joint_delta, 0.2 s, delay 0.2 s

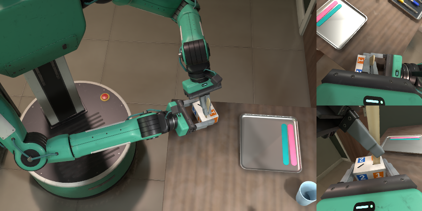R joints 44 -10 -77 71 -113 19 -26, 478 397 32, 11 96 -26, 99 -12 -1, 80. L joints 1 48 4 129 -134 88 20, 502 386 85, 52 -7 -85, -12 -99 1, 1. Torso joints 586. Camera 1000 -42 1231, -45 23 -86, 50 87 -3

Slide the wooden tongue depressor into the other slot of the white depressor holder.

R500501499500501499498490 L514511517516522517509499
